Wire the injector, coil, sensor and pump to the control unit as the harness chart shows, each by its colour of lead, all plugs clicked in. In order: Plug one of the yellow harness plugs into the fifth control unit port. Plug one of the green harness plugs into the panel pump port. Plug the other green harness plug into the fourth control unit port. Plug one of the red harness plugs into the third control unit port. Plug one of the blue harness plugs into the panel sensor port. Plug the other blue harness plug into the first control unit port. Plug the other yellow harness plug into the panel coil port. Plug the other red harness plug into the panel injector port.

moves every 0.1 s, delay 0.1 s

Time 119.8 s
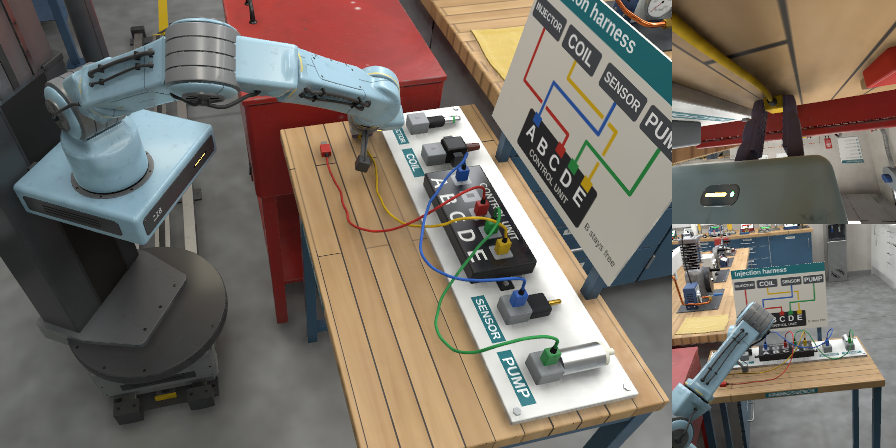C547 R511683485488583555402500479019e456602420

R501484499493500498500
R502477498486499497500
R505473495478499495500
R508472493471500494500
R511473492468500493500
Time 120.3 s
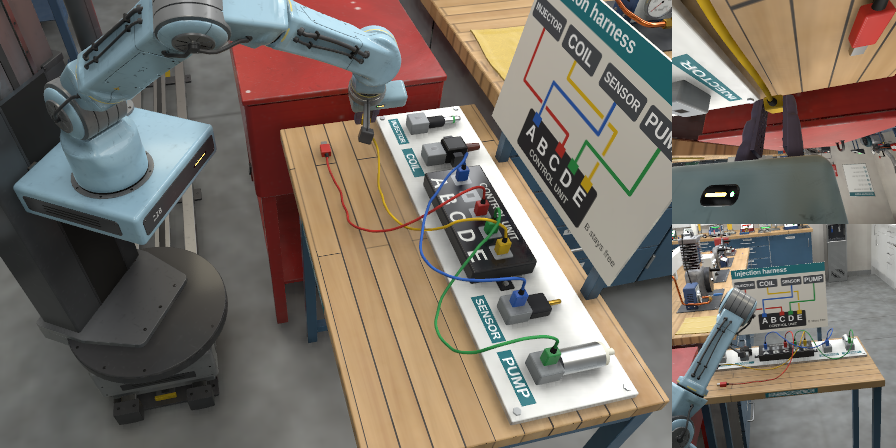C547 R512672483493595532402500478019e452589431

R514473491465500492500
R517475489464500492500
R520477488462500492500
R521484488463500492500
R523490489465500492500
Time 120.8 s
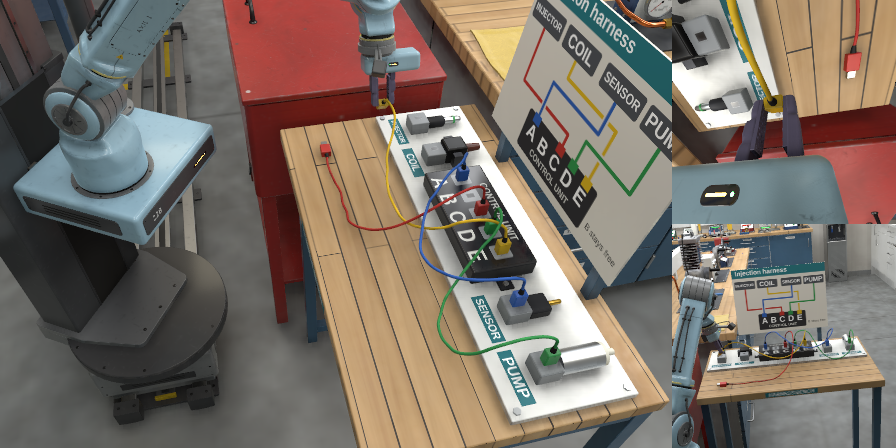C547 R521659477507594467402500478019e450576461

R524498489467500492500
R525504490469500493500
R523511491474500495500
R519515493481499496500e521527520
R513514495489499498500
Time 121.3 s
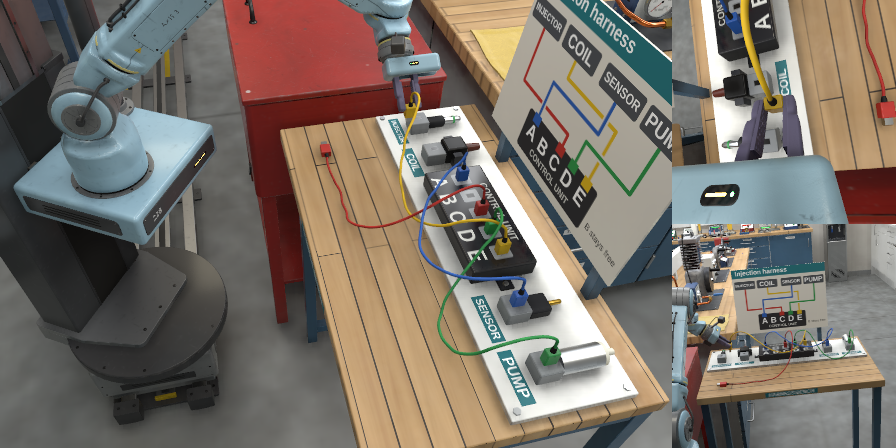C547 R534661472517562424402500478019e459586483

R508510497495500499500
R503505499
R501502500499500500500
hold
hold
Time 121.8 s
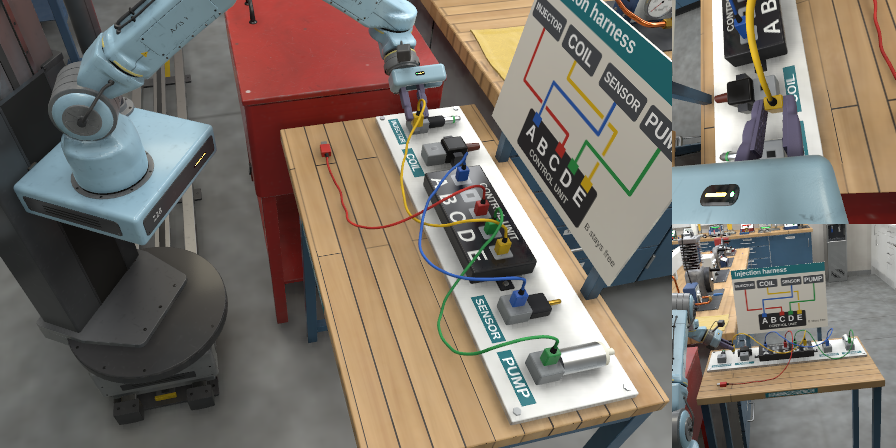C547 R537664471518556419403500478019e463592486

hold
R503501496
R508502491
R513503486
R516504483
R515504484
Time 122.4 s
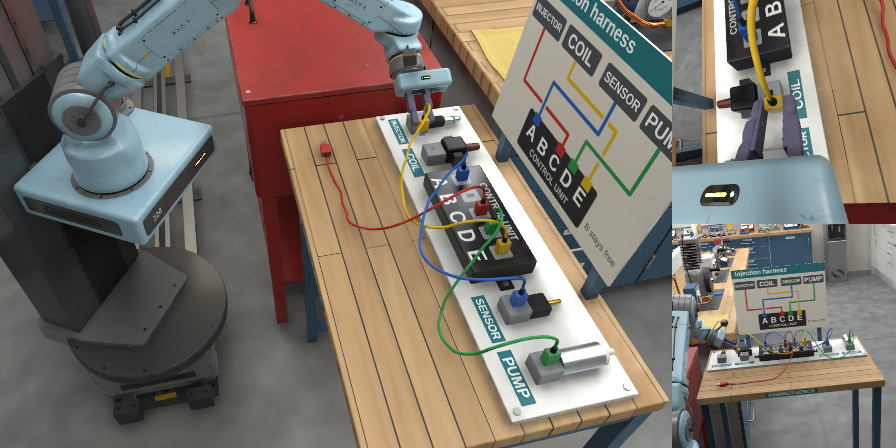C547 R540665467518556419403500478019e465594485

R512505488500499500500
R506505494
R502506498
R500508500
R500509500
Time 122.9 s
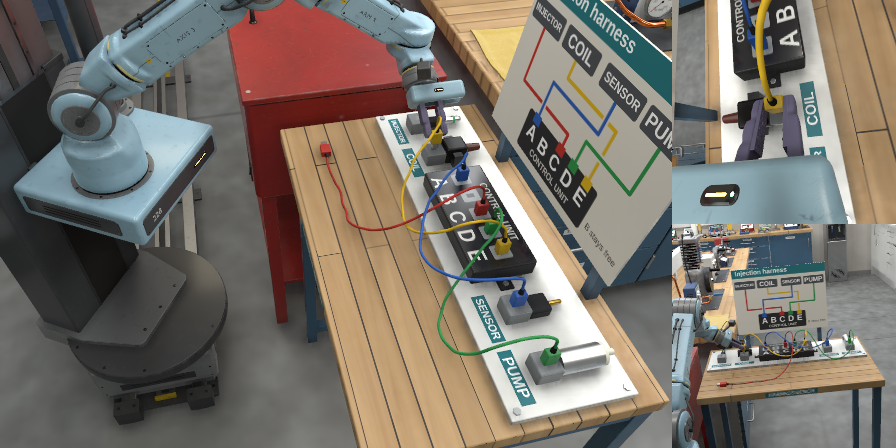C547 R545668462519556419403500477019e468598482

R500510500
R500512500500500500500
R500512500
R500511500
R500509500
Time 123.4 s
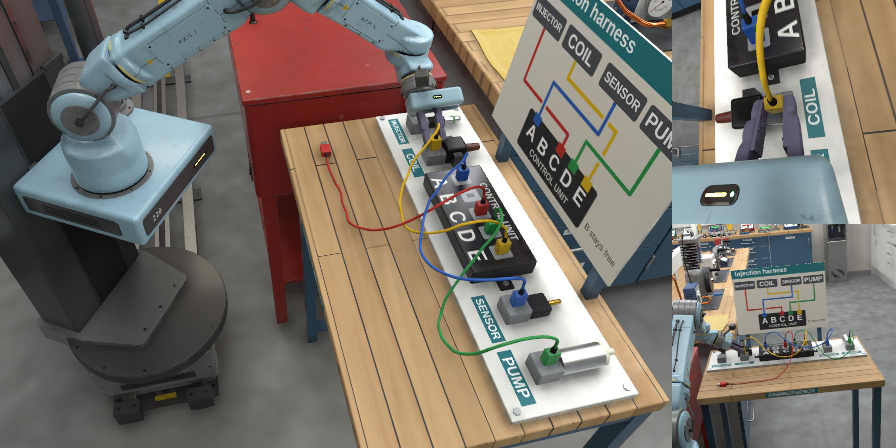C547 R545671462519555419403501477019e470600483

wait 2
R500505500
R500500500
R500498500
R500497500
R499496500
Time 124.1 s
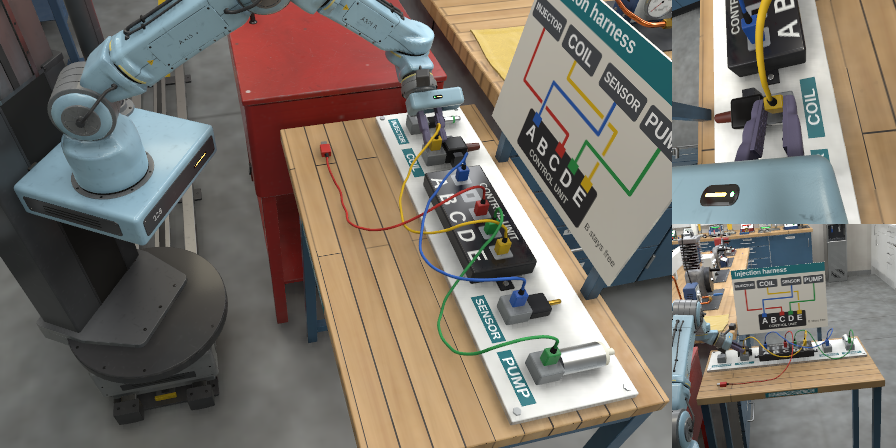C547 R545671462519556419403500477019e469600483

hold
hold
R500498500
R500500500500500500515
R500500500500500500510
hold
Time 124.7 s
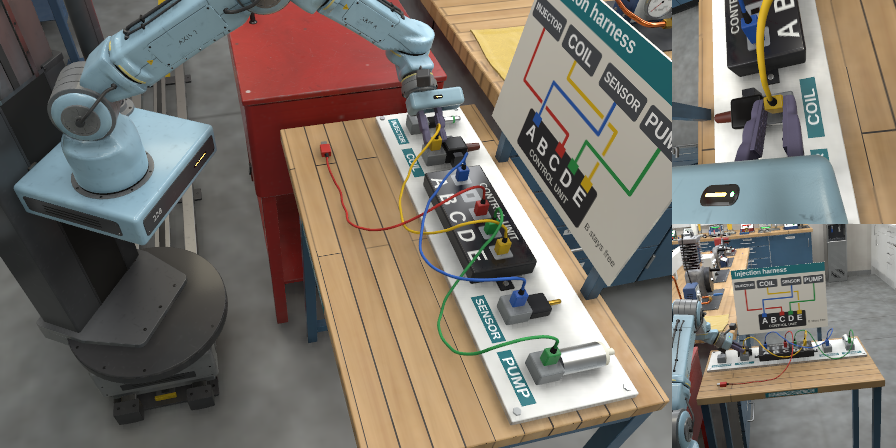C547 R545671462519556420403500477020e469599483

hold
hold
R498499503
R497496506
R495490514
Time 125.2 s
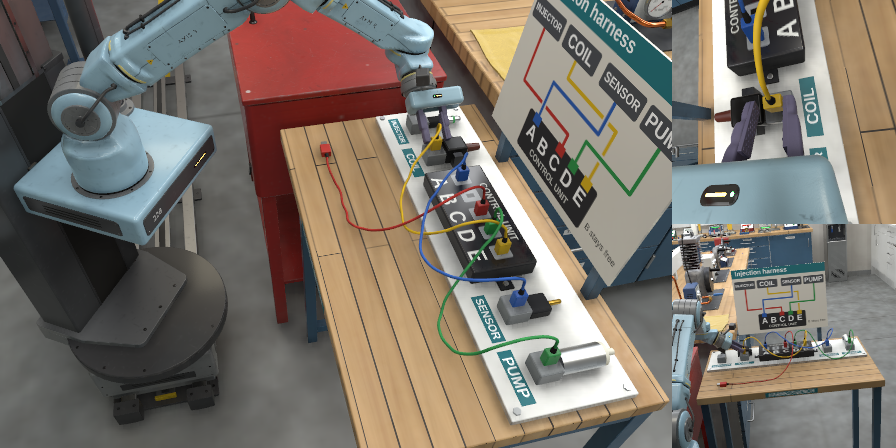C547 R545671463519556419403500477029e469599483

R492484522
R489476528502500500500
R486471527505500501500e484480504
R480468518512500503500e479471489
R475470505519500505500e475465474
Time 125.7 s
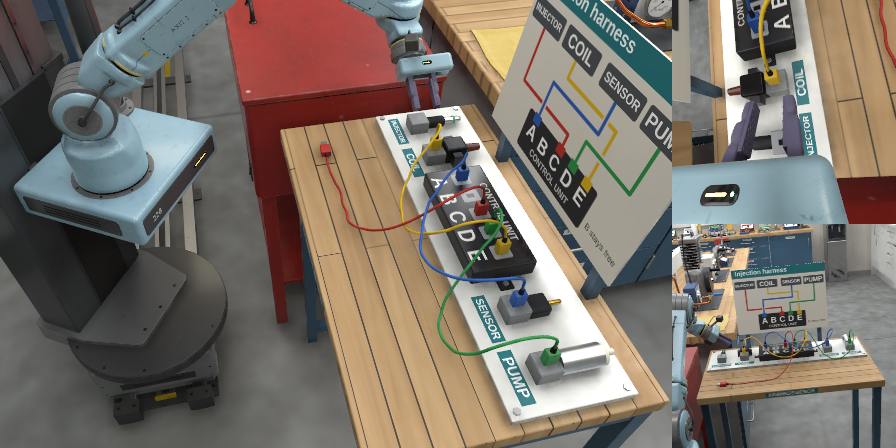C547 R539659475519561423403500477029e463592487

R471481495526500507500e473466460
R469494492532500508500
R470504491534500508500
R471509492533500508500
R471512493534500508500
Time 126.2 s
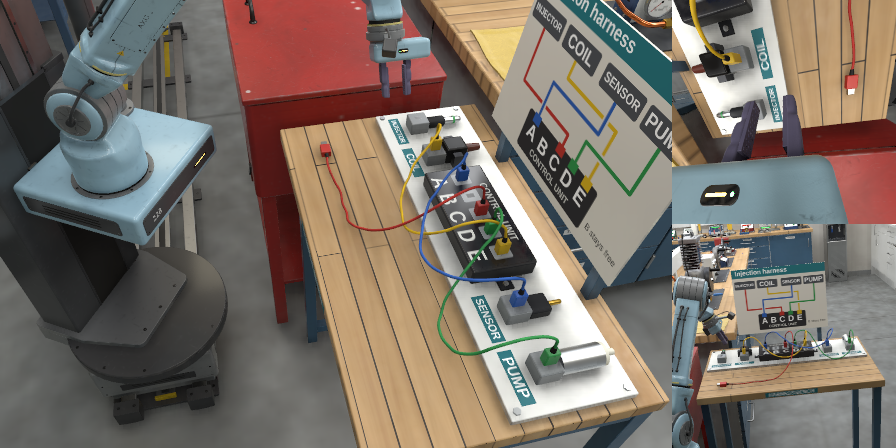C547 R523653473508593465403499476029e449576466

R471512493534500508500
R471511493534500508500
R471512492534500509500
R470514490533500508500e488517440
R472521491527500506500
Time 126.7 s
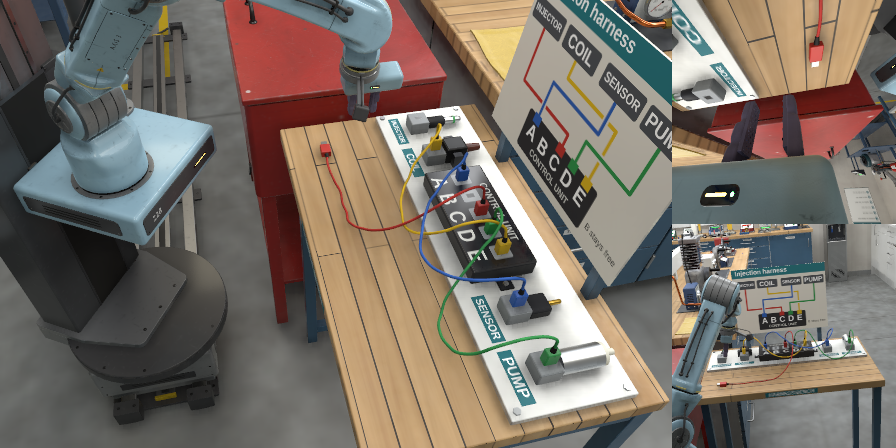C547 R507659470493596526403499475029e440575439

R473529490521500505500
R477533492514500504500
R481532493509501502500
R487524495505501501500
R493513497503500501500
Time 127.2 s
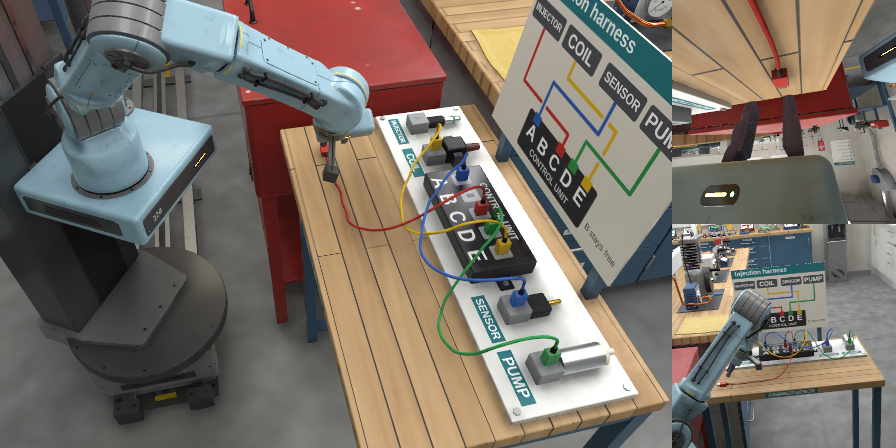C547 R494675465487584553403500476029e437586416

R497506498
hold
hold
hold
hold
R498501505500501500500
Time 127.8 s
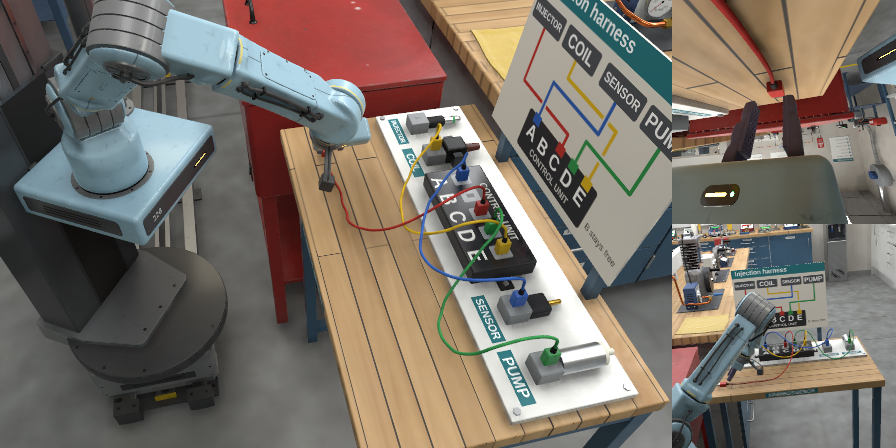C547 R493677465486583554403500475029e437588413

R497503509500503500500
R496507512500503500500
R496511512500503500500
R498512509
R500511505
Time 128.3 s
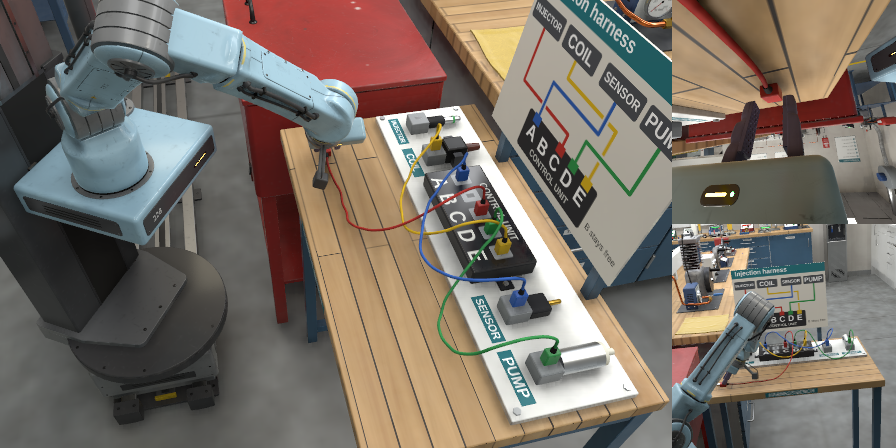C547 R491680470489583555402500480029e438588415

R502507502
R502503500
R501501500
R501501500
hold
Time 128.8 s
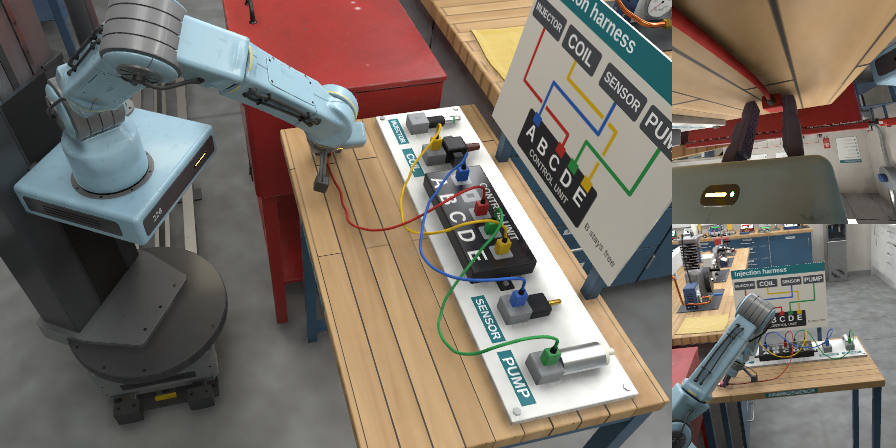C547 R492683471489583555402500480029e441590415

R500500500500501500471
hold
hold
hold
hold
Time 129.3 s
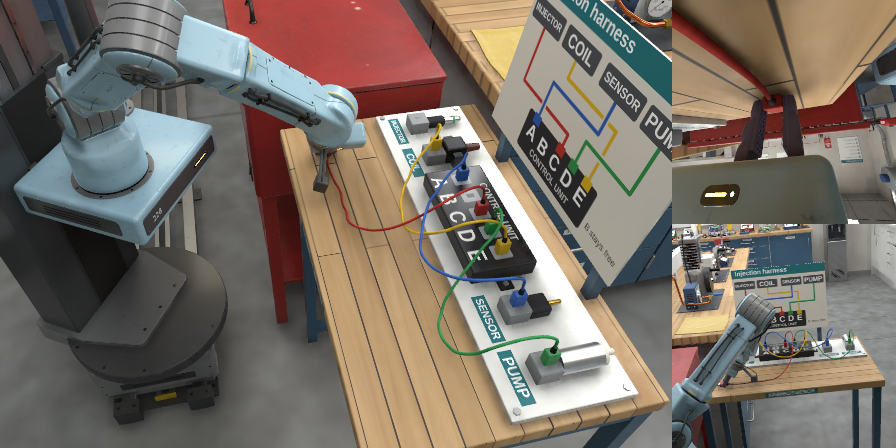C547 R492683471489583555402500481019e440590415

hold
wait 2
R500496500499500500500
R500491500498500499500
R502483500493499498500
R504477500486499497500
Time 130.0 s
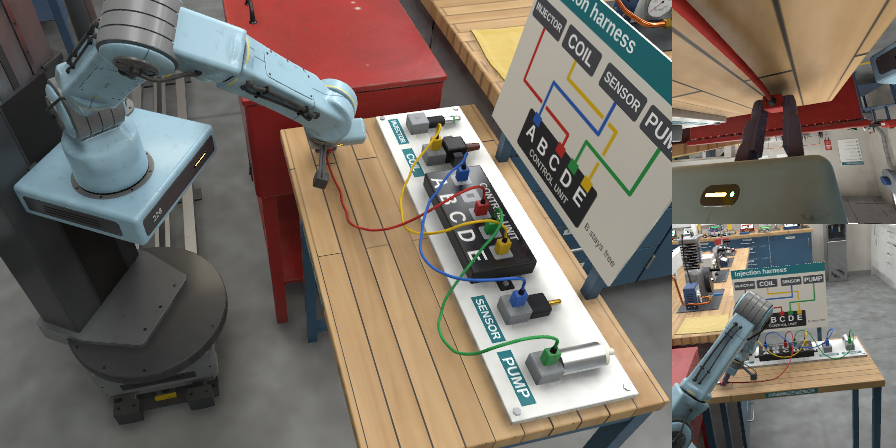C547 R492681471490584553402500481019e440588416

R508473503477500496500
R512472505471500494500
R517473509469499493500e497471564
R519477510470499494500e502483555
R521480511471500494500
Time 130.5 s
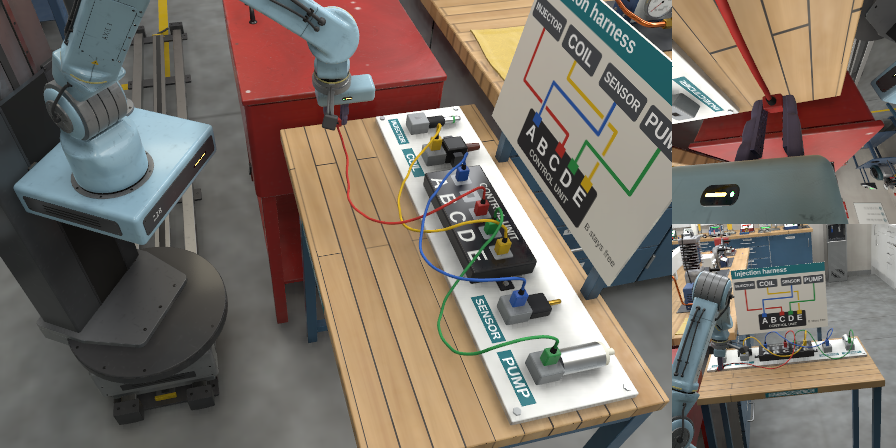C547 R498667473499600509402500479019e436570443

R521482513473500494500
R523484514473499494500
R527489518472499494500
R530494520472500494500
R532498521472500494500
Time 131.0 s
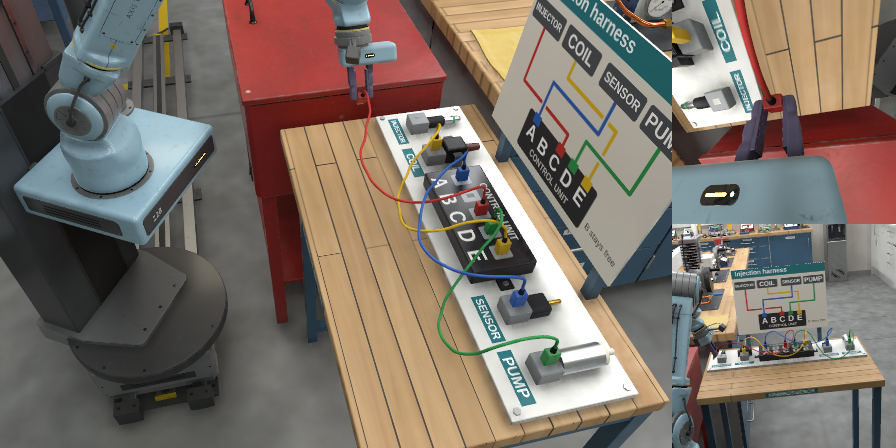C547 R511658481510591459402501478019e442570468

R535503525470499494500
R535508527472499494500
R529513523478500496500
R521515517485500497500
R513513511491499498500
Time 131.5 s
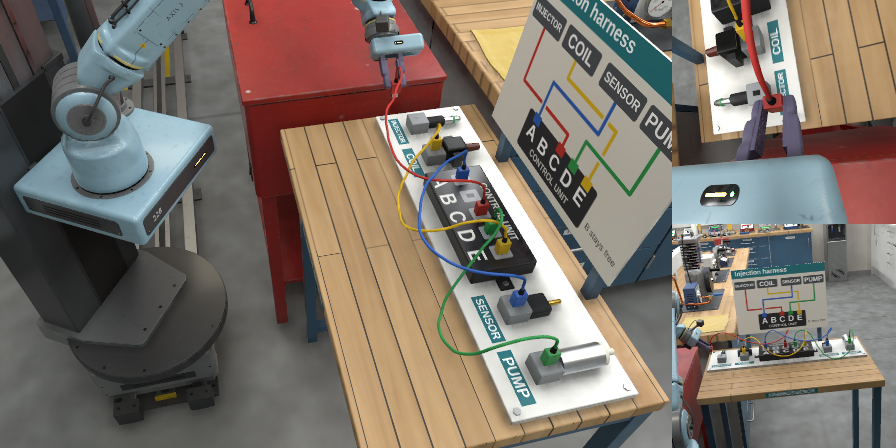C547 R528662493517561423402500478019e457588495

R507509505495499499500
hold
R501502501
hold
hold
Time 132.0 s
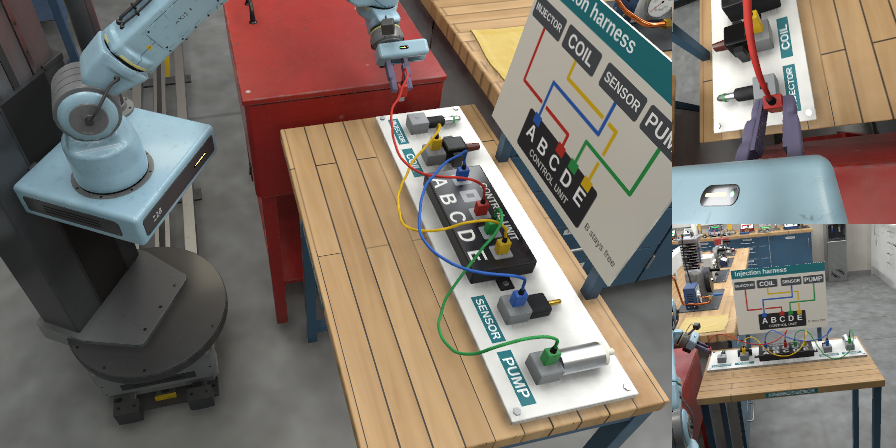C547 R531665495519556419403500477019e461594501

hold
R503500496
R508501491
R513503486
R516504482499500500500
R516505483
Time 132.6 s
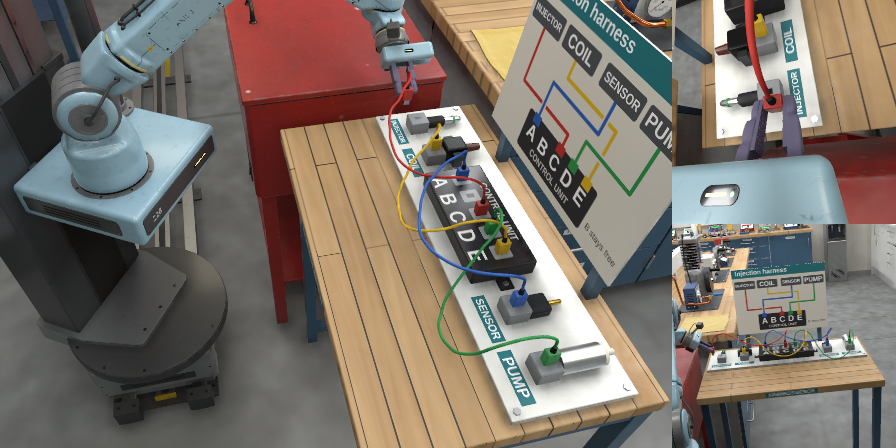C547 R534665492519556419403500477019e462596500

R512505488
R506506494
R502506497
R500507500
R500509500
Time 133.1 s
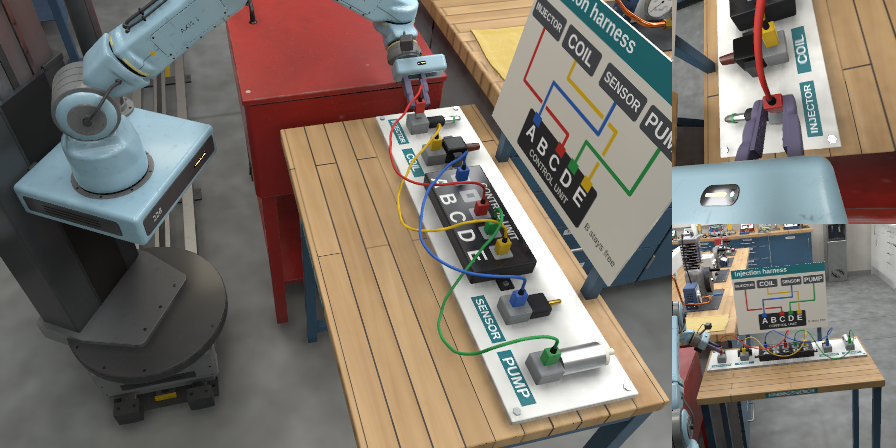C547 R540668486519555419403500477019e466599498

R500511500
R500512500e505507498
R500511500e505507498
R500511500500501501500e504506499
hold
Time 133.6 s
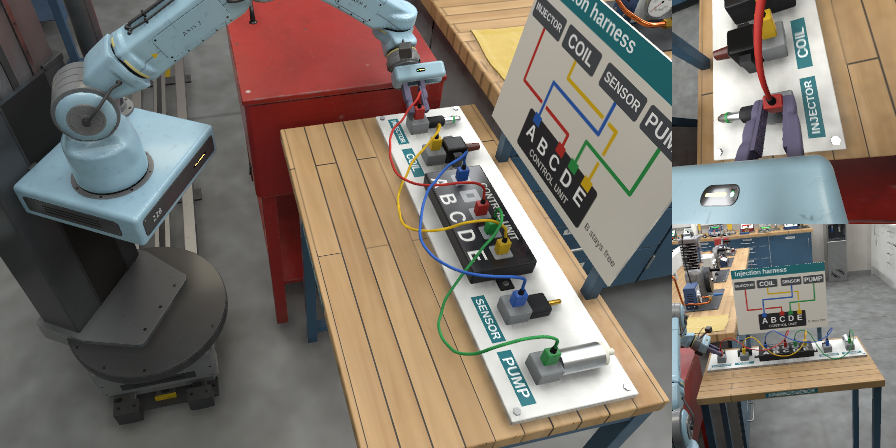C547 R540672486519555419403500477019e467602498

R500508500501500501500
hold
hold
R500504500
R499500500
R499498500
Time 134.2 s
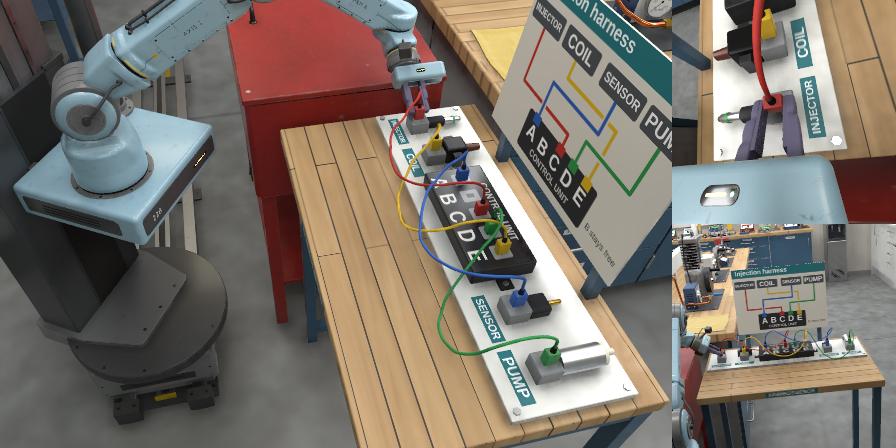C547 R540672486519554418403500478019e467602498

R499497500
R499496500
hold
hold
R499498500
R499500500499500500515
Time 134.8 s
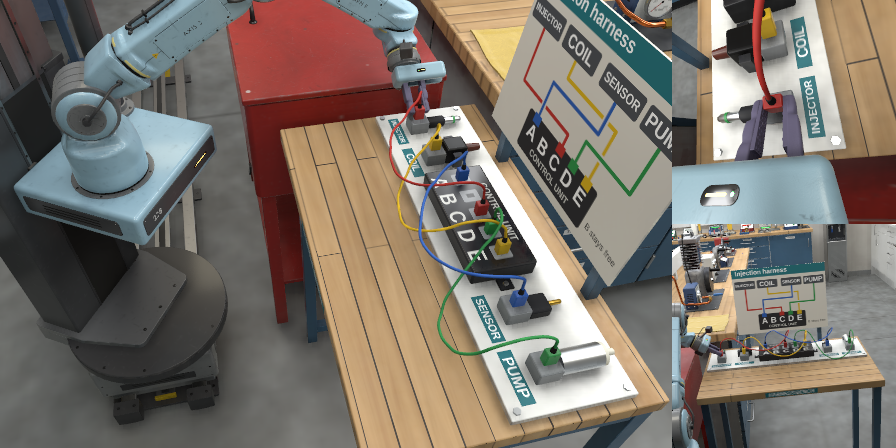C547 R540672486519556419403500477019e467601497

R499500500499500500510
hold
hold
hold
R499499502
R498497505
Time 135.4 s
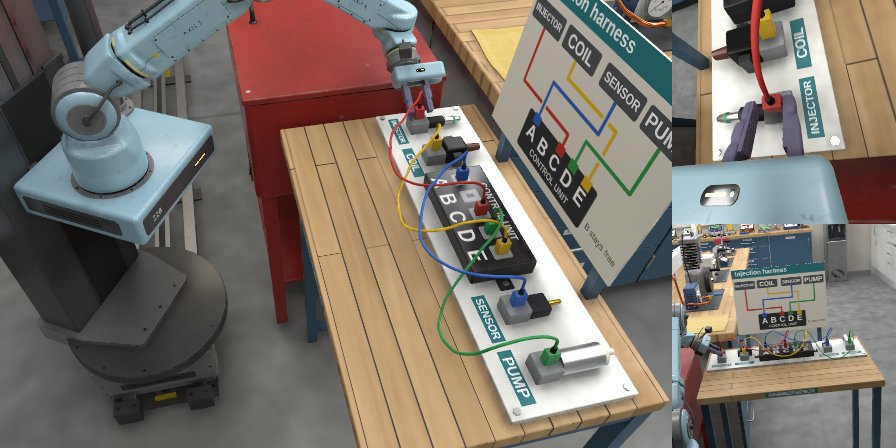C547 R540672486519555418403500478029e467601498

R496492510
R494488516
R491483524
R488478528500500500540
R482472524500500500540
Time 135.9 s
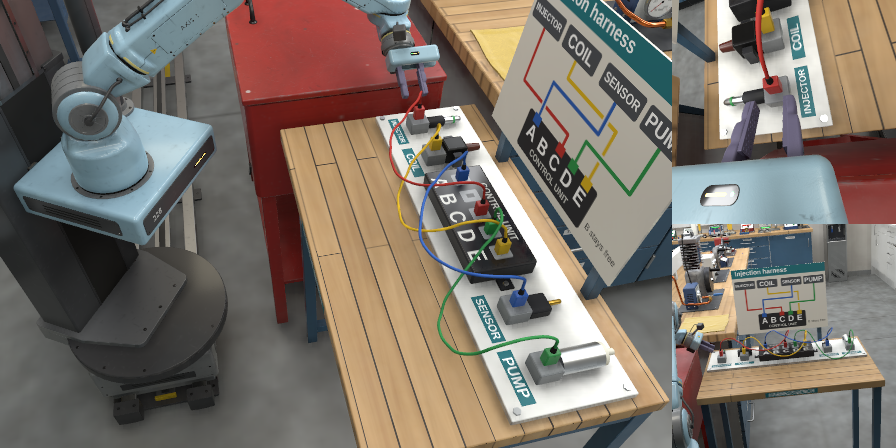C547 R536666495519555418403500477029e464599502

R476468514500501500540
R469465504500501500535
R466464496
R468467493
R473473494e476474487
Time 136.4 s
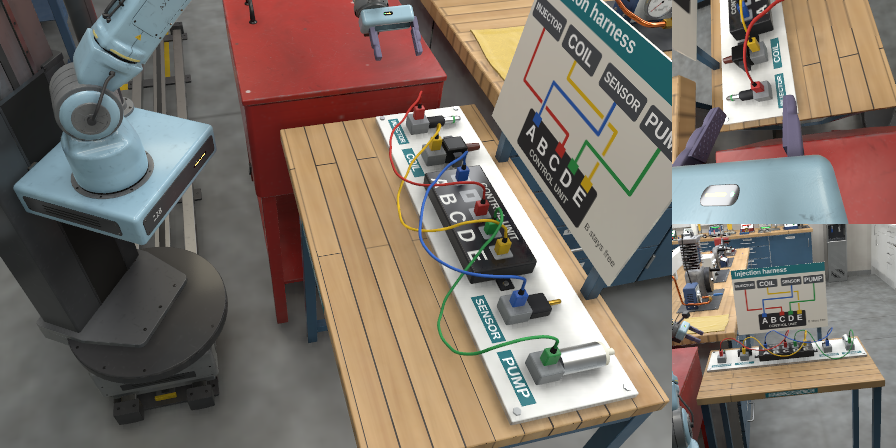C547 R521647499519555418402500478071e451584503

R480480495
R488488496
R495495499
hold
hold
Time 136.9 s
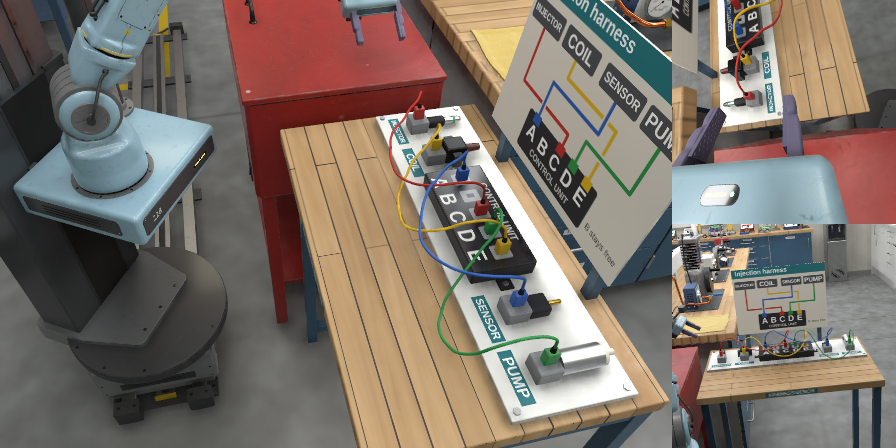C547 R513639497518555418402500478071e443575498

hold
hold
hold
hold
hold
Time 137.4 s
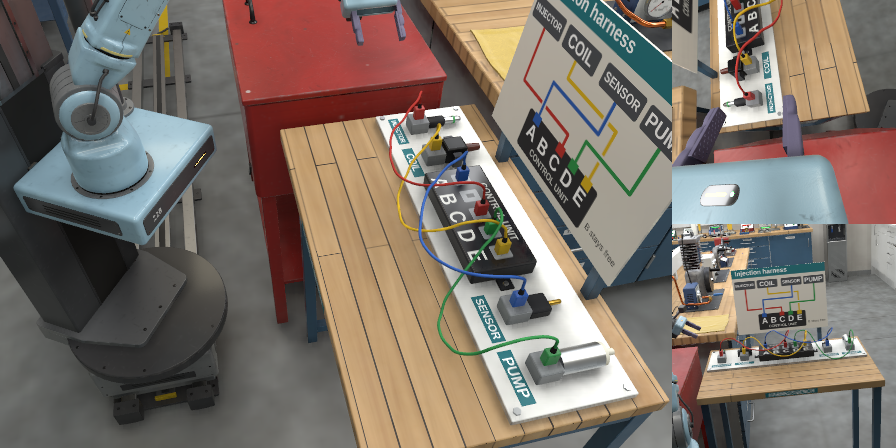C547 R513639497518555418402500478071e443575498

hold
hold
hold
hold
hold
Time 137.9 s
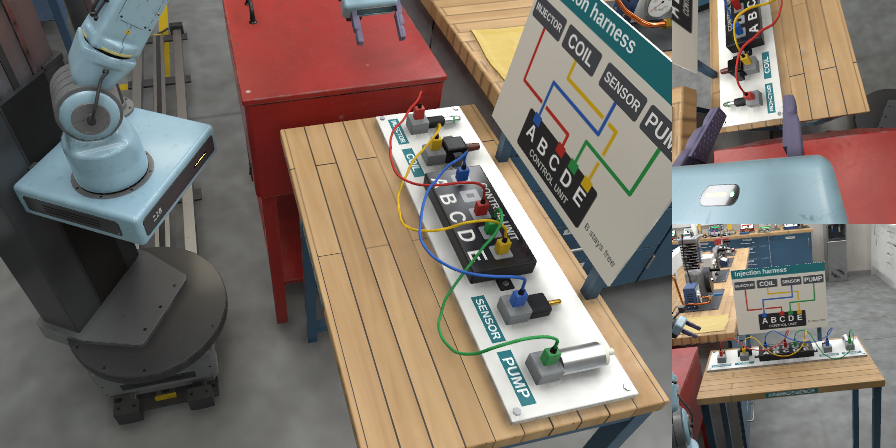C547 R513639497518555418402500478071e443575498

done
